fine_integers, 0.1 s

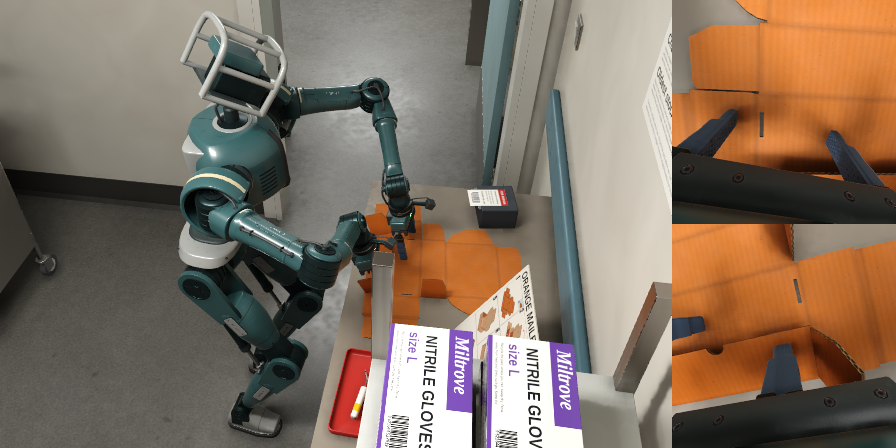R 426 -74 30, 37 3 -93, 9 -100 1, 0. L 482 96 16, 20 -2 -98, -9 -100 0, 110. Base. Camera 606 -1357 1410, -17 72 -67, 98 20 -3
42563,-7406,3008,-30738,-1377,-5896,0,48181,9638,1626,31135,-1348,3089,10999,0,0,0

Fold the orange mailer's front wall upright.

42844,-7404,2507,-30721,-1348,-5918,33,47742,9695,-70,31091,-1464,2719,11000,-1,-4,-3
